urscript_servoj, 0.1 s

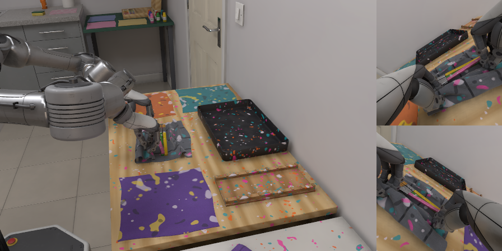R joints 83 51 -85 115 -131 69 -86, 571 -80 836, 1 9 -100, 100 0 1, 0, tips 17 45 136, 26 52 135, 6 52 135, -11 51 131. L joints 51 43 -65 129 28 -92 88, 567 75 833, 0 -9 -100, -100 0 0, 0, tips 18 -46 132, 24 -62 135, 7 -59 134, -11 -58 132. Torso joints 633. Base. Camera 524 -1008 1427, 17 85 -49, 97 -22 -4
servoj([1.4530, 0.8908, -1.4905, 2.0051, -2.2862, 1.2085, -1.4993]) # right
rq_move(255) # right
set_thumb([0.017, 0.045, 0.136]) # right
set_index([0.026, 0.052, 0.135]) # right
set_middle([0.006, 0.052, 0.135]) # right
set_ring([-0.011, 0.051, 0.131]) # right
servoj([0.8961, 0.7454, -1.1315, 2.2526, 0.4874, -1.6130, 1.5437]) # left
rq_move(255) # left
set_thumb([0.018, -0.046, 0.132]) # left
set_index([0.024, -0.062, 0.135]) # left
set_middle([0.007, -0.059, 0.134]) # left
set_ring([-0.011, -0.058, 0.132]) # left
set_torso([0.633])
set_base([0.000, 0.000, 0.0000])

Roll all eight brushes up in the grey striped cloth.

servoj([1.4516, 0.8884, -1.4919, 2.0035, -2.2869, 1.2079, -1.4997]) # right
set_thumb([0.020, 0.066, 0.127]) # right
set_index([0.023, 0.043, 0.132]) # right
set_middle([0.006, 0.047, 0.133]) # right
set_ring([-0.011, 0.052, 0.131]) # right
servoj([0.8970, 0.7451, -1.1315, 2.2515, 0.4897, -1.6125, 1.5422]) # left
rq_move(254) # left
set_thumb([0.018, -0.054, 0.129]) # left
set_index([0.023, -0.054, 0.132]) # left
set_middle([0.007, -0.058, 0.133]) # left
set_ring([-0.011, -0.057, 0.132]) # left
set_base([0.000, 0.000, 0.0003])
